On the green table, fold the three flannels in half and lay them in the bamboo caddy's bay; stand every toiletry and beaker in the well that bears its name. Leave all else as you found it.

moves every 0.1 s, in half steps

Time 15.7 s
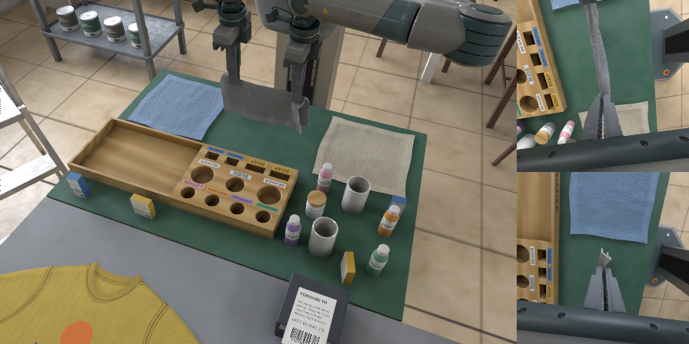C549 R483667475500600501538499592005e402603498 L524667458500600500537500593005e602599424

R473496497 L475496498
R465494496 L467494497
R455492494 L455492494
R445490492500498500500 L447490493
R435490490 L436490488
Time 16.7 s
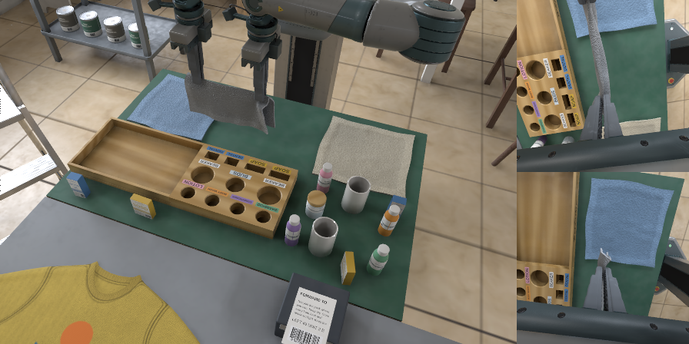C549 R457663470501600501537499593005e388606515 L499663453500600501537499593005e580598424

R421490478 L422490478
R422490474 L424492475e433496511
R423492472497500501500 L425492471497498501500
R424492468497500503500 L426492469
R426494465e488498523 L428492465
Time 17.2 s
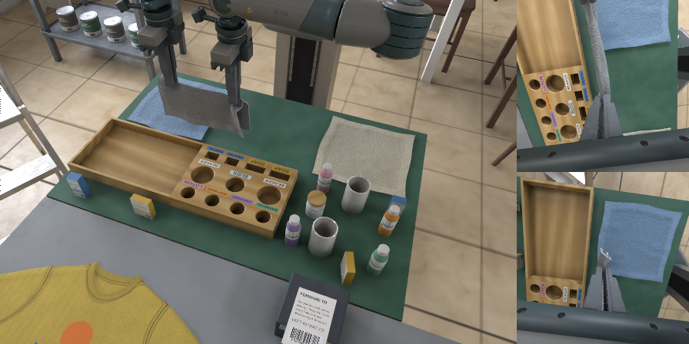C549 R441662464501600500537500593005e382608523 L483662448500600500536500593005e566597426

R427494461 L429494462
R429494457 L432496456497500503500
R432496454497498503500 L433496452495500502500
R434496451 L434498451
R437498450 L437498448495498502500
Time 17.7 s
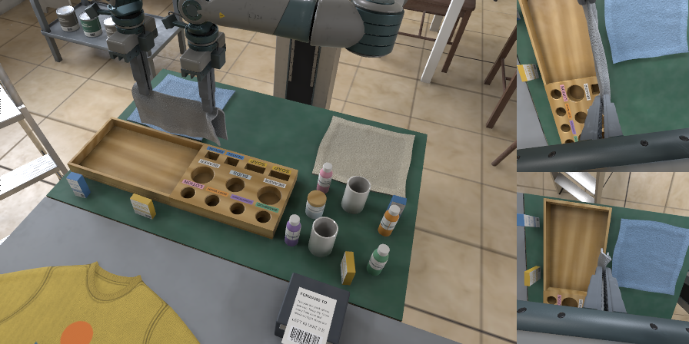C549 R426662454500600499536501593005e381608526 L468661438500600499536501593005e554598429

R437498448497500503500 L438500446e444504520
R438498446 L441500445
R438498446495500502500 L441500445495500502500
R438498446495498502500 L441500445
R437498448 L438500446495500502500
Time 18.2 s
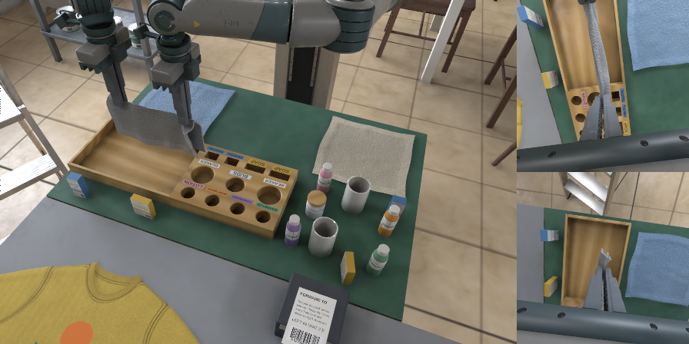C549 R412662443499600497535503593005e382608524 L454661427499600497535503593005e542599434

R438498446 L438500446
R438498446497500503500 L439500444495498502500
R438500446496500505500 L441500445
R441504449494500504500 L444502446494498504500
R448508454 L448508452494500504500
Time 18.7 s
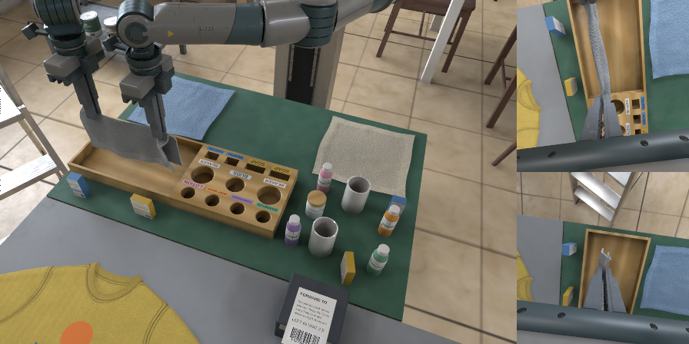C549 R399662431499600495535505593004e385609518 L441662415498600496535505594005e526601442

R459518463494500504500 L462520462492500503500
R472528473 L475530472
R487532484494498504500 L490532483493500501500
R495530491 L498530490495500502500
R499524497 L502524496495500502500
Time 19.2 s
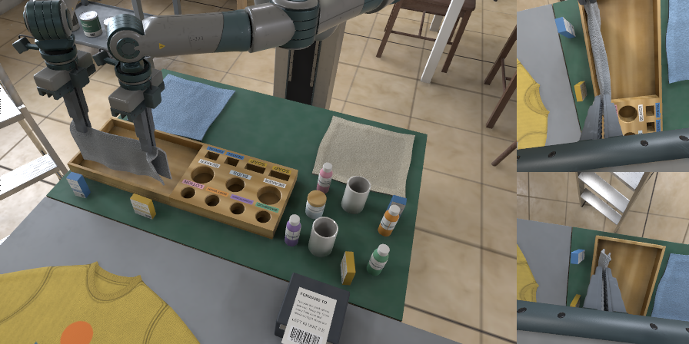C549 R394668426497600492534509593004e386612516 L436668411497600492535508593005e518606448

R503520499497500501500 L503520499
R502514501 L503516499
R502510501 L504512500497500501500
hold
hold
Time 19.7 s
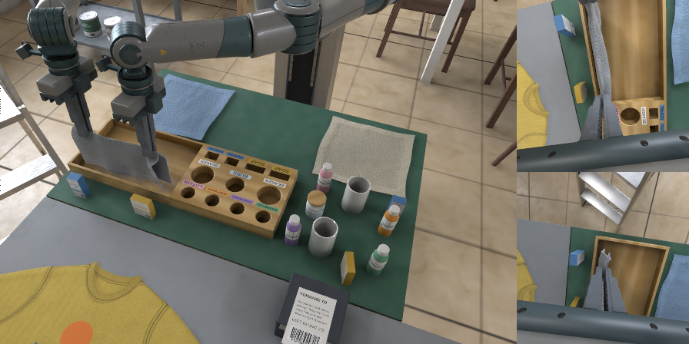C549 R394672426497600491535510593004e386613517 L436671410497599490535510593005e519608447

hold
hold
hold
hold
hold
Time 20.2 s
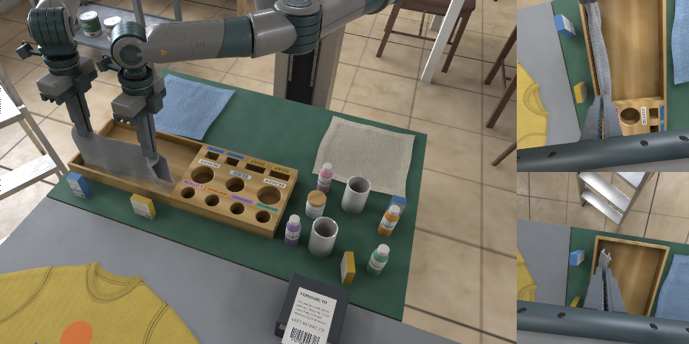C549 R394672426497600491535510593004e386613517 L436671410496599490535510593005e519608446

R504496502 L507498503e494496504
hold
hold
hold
hold
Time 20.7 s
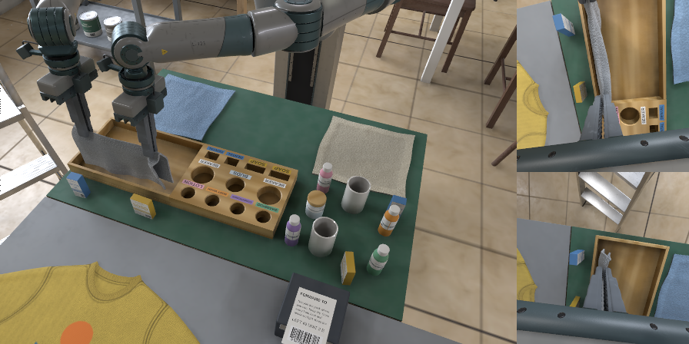C549 R394671426497600491535510593004e386614517 L437671410497599490535510593005e520607446

hold
hold
hold
R503500503497500501500 L505500504497500501500
R504504506495500502500 L506504507
R504508510492500503500 L507508509492500503500
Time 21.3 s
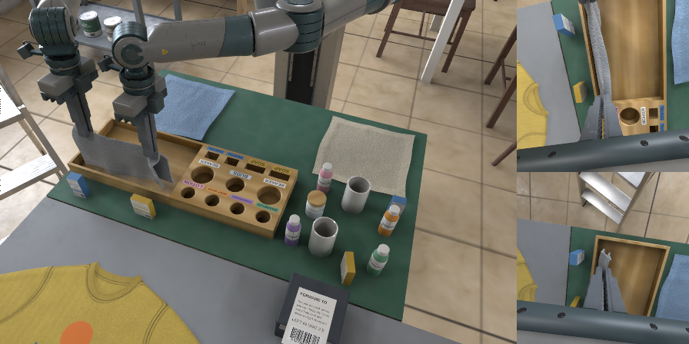C549 R394672426496599490535511593004e385614517 L437672411496599490535511593005e520607446

R505512513490500504500 L508512512490500502500
R508516516488500504500 L511516515487500505500
R509520519487500505500 L511520520487500505500
R510524522485500505500 L513524521486500507500
R510524522484500506500 L512524522487500505500
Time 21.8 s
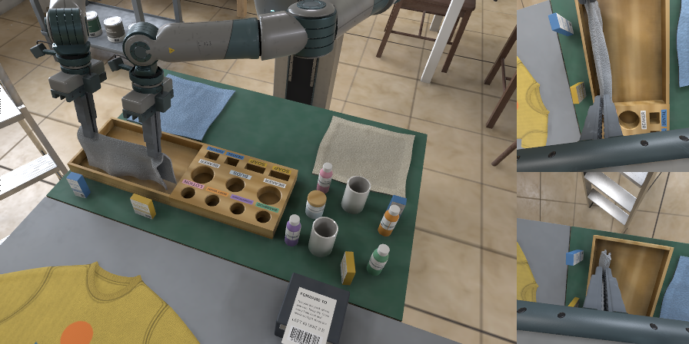C549 R396676430493598481534520592004e381617525 L438676414493598481534520592005e527607441

R510524522484500506500e479516541 L512524522485500505500
R510522524484500506500e479510539 L511522524485500505500
R510522524487500505500e484514539 L511522524485500505500e508504492
R511522524487500505500 L511522524487500505500e512504492
R511522524487500505500 L511522524487500505500e509506493
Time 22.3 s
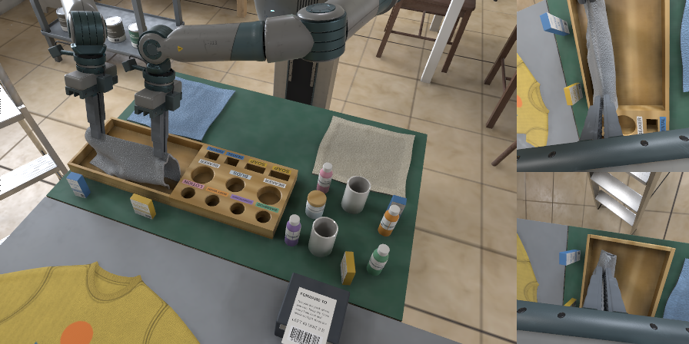C549 R397681434489595471533531589004e377620534 L440681418490595471533531589005e532607438

R511522524485500505500 L512522522486500507500e509502493
R510522524485500505500 L511522524487500505500e506504496
R510522524485500505500 L511522524487500505500
R510522524487500505500 L511524524487500505500
R510522524487500505500 L510524522485500505500
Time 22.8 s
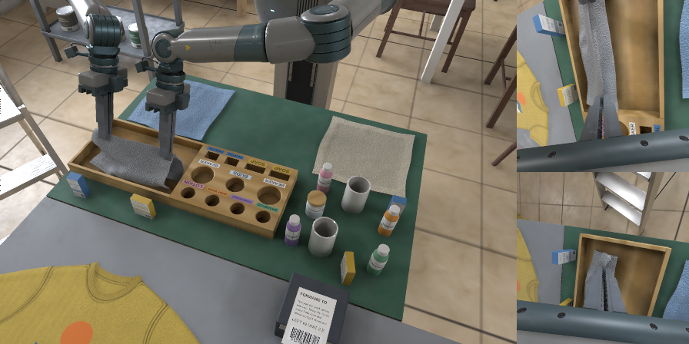C549 R399686439486591462532541585004e374623542 L441686423486591462531541586005e534607436

R510522524487500505500 L510524522485500505500
R510522524487500505500 L510524522487500505500
R510524524487500505500 L512524522487500505500
R510524522487500505500 L512522522487500505500
R512524522487500505500 L512522522488500504500
